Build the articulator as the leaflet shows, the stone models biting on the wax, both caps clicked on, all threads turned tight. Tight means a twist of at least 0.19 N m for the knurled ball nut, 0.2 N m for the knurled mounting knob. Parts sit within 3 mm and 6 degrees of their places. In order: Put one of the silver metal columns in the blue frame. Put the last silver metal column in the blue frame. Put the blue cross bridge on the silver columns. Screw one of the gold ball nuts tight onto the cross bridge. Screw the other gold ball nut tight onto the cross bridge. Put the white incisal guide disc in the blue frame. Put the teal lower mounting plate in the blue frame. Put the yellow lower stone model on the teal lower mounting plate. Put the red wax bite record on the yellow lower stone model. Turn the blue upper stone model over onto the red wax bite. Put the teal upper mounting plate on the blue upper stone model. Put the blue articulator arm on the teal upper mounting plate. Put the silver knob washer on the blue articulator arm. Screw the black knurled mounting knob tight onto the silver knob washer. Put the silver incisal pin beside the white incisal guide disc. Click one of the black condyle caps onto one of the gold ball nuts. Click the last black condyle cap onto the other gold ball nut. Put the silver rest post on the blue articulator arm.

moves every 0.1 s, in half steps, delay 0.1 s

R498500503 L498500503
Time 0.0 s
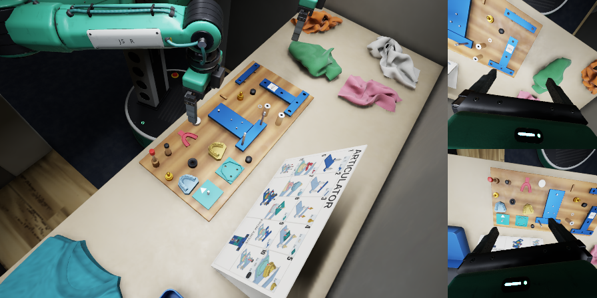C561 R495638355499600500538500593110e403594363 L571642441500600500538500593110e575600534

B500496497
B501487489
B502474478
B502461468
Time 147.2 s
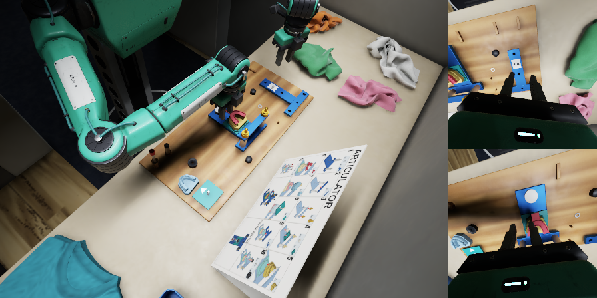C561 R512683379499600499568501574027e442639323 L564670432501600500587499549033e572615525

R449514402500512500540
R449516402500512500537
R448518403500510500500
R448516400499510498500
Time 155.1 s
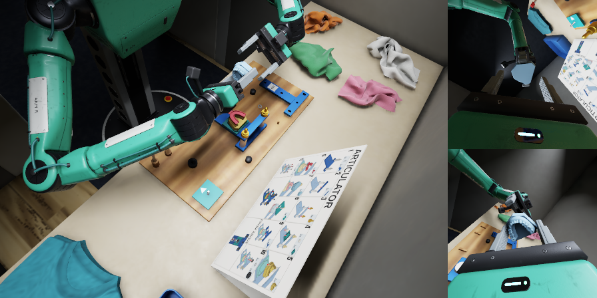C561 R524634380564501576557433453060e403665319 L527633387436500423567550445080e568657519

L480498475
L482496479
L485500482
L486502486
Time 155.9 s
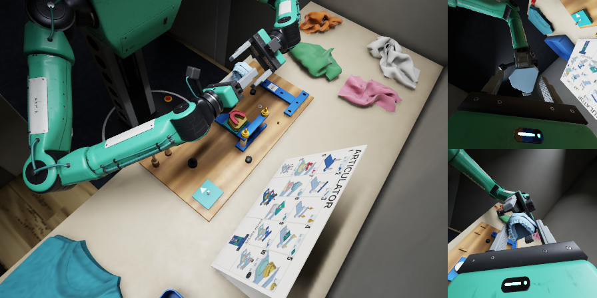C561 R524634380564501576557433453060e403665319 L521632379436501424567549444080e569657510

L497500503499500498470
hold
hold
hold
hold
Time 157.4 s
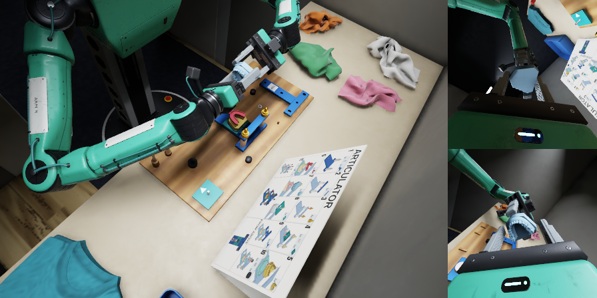C561 R524634380564501577557433453078e403665319 L521632379436501423567548444055e569656510

hold
R491502492 L507502512
R481502480 L514506520503502495500
R469504469496500501500 L511524519512502480500
R461508460490500503500 L503544513522504464500
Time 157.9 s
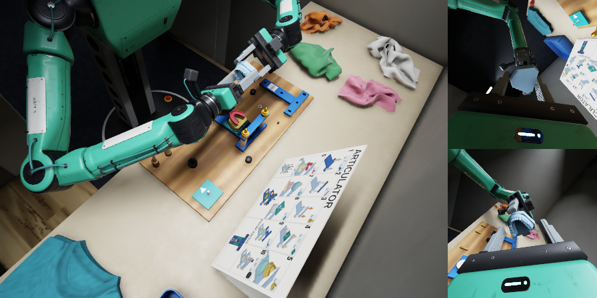C561 R522634378565501576557433453078e401665319 L523633381435503424568548444055e569655513

R460524458471498506500 L498562507531506450500
R461542462454494510500e470438476 L497574503539506441500e521394469
R460552458439490514500 L497578503542508439500e517394452
R456556453433488517500 L499574506542512439500e509408435
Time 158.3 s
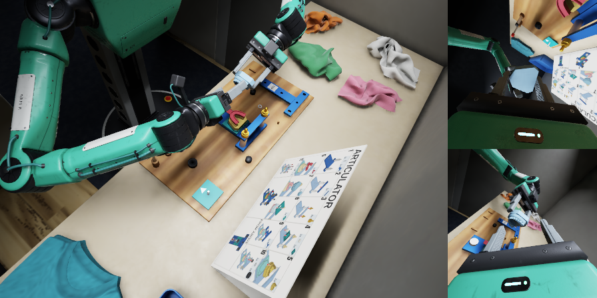C561 R515638370563515576560428464078e392658316 L523643382438534429578537449055e573638511

R453558450430486519500 L501572507544514440500e503418422
R452558452430482519500 L501572507545516442500e495424413
R451558450431478521500 L501570507545518444500e486428402
R451556447434476524500 L502566509547520447500
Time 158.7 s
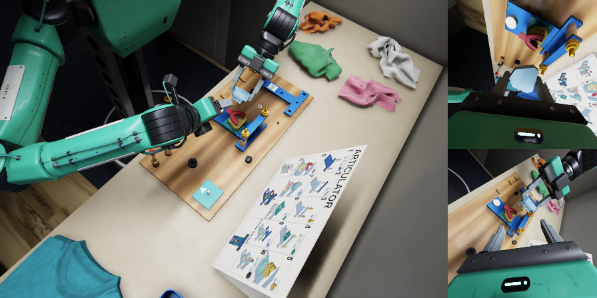C561 R505651358550562561571431512078e389644312 L523661383462581456585513450055e574620496

R450554446437472527500 L501556510544520453500
R449552449439470530500 L501548510538518461500
R453546453445470530500 L501538507530514470500
R459540456450472531500 L500532503522510479500
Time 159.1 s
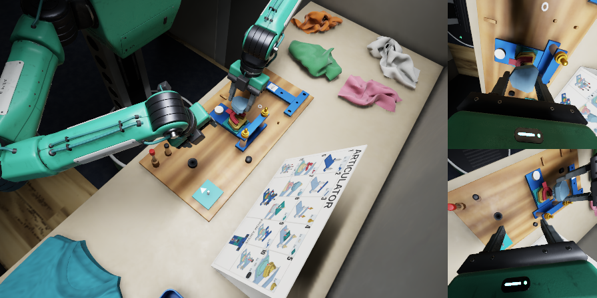C561 R494663346525591532575461554078e392637311 L524674385490599489580501440055e569610475

R464534463459476526500 L498526501514506488500
R471526472468480521500 L499522498
R482516484479486515500
R488510492488492510500 L498504501
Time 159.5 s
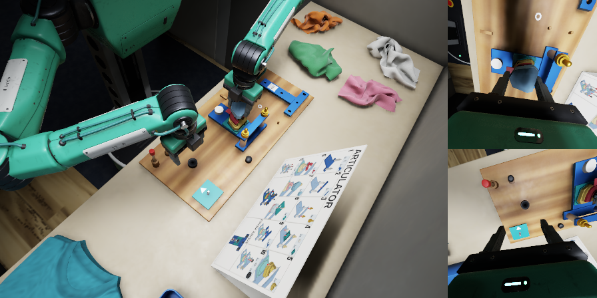C561 R486670337504600505567494574078e396634310 L524680384500600500577500436055e565609466

R495506497
hold
hold
hold
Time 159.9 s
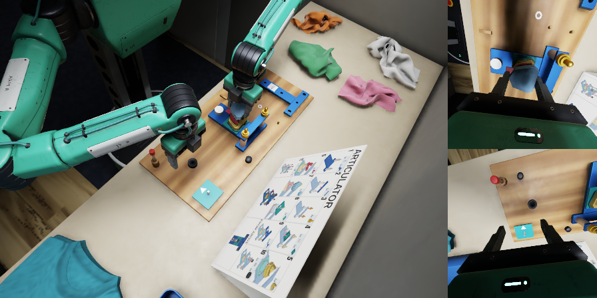C561 R485671336499600500565501576078e397633310 L524680384500600500577500436055e565610466

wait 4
L499506498499500498500e497492497
L497512497497500497500e496498493
L497514497e499506496
L498514501e500510497
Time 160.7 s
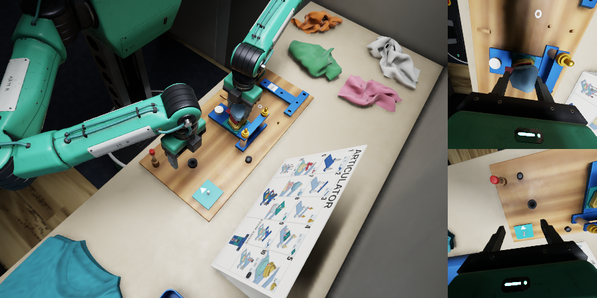C561 R485671336499600500565501576078e397633310 L524681384501600499577499436055e565609466

L500510503e501502502
hold
hold
hold
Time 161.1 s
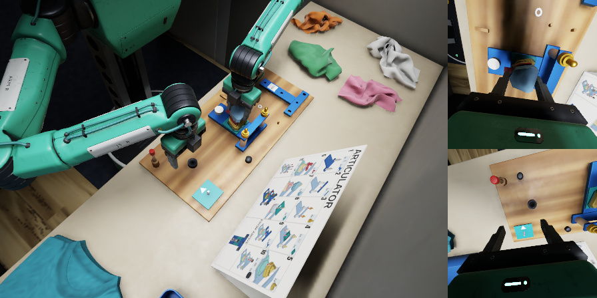C561 R485671336499600500565501576078e397633310 L524683383501600499577498436055e565610465

L500504503500500500510
hold
hold
hold
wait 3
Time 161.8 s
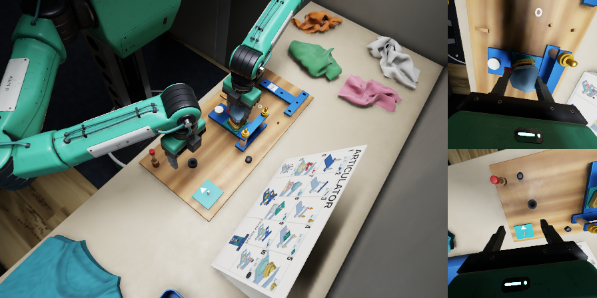C561 R485671336499600500565501576078e397633310 L524683383501600499577499436065e565610465

hold
hold
hold
R505508496497500500512 L500486503
R513520487 L504470505500496500500
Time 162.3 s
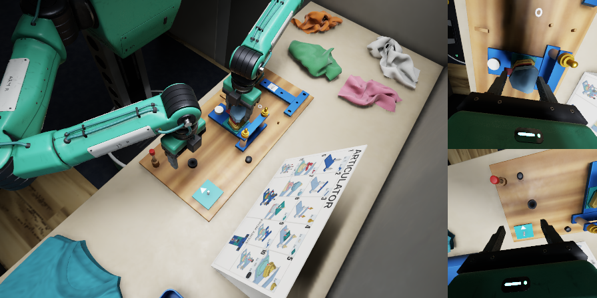C561 R485671335499600499565501576078e397633310 L524683384501600499577499436065e565610465

R525536474500500500500 L522458520500478500500
R538548461e525512502 L545460541498458501500
R547556456 L566474560498440501500
R548558455 L580488571500428500500e525486589
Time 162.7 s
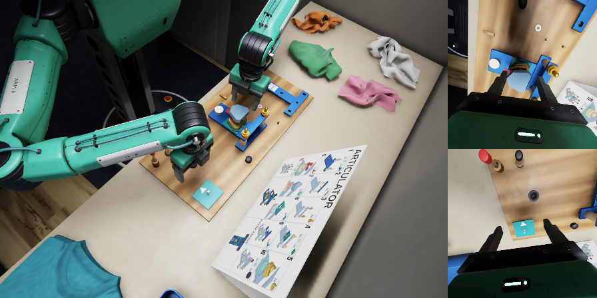C561 R491680328499600499565501576090e400635311 L531674389501600498589498454065e567606472

R542552460 L584494576500422500500e522490591
R531542466 L583494574500422500500e517492592
R522528476 L581492573500422500500e512494589
R513518487 L584492573500420500500e508498587
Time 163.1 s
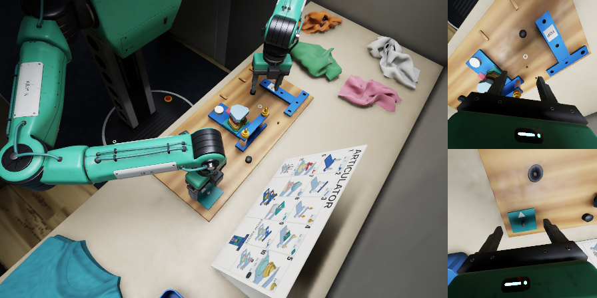C561 R499690320499600499565501576090e407639312 L549673405501600499599499511065e572604492

R506508495 L580492571500424500500e504500583
L576494569501428502500e500500575
L564494558501438502500e497500559
L550494544500452500500e497502544
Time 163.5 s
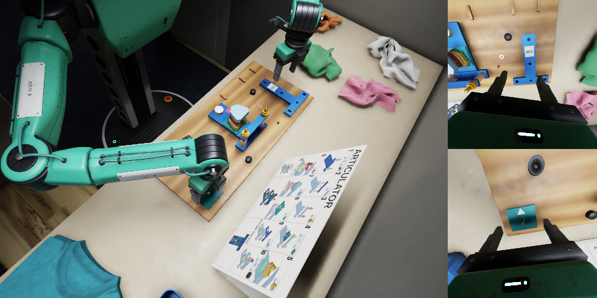C561 R501691319499600499565501576090e408640312 L566671419501600499579500561065e573604510

L533496530500468500500e497500528
L518498519500482500500
L508500509502490499500
hold
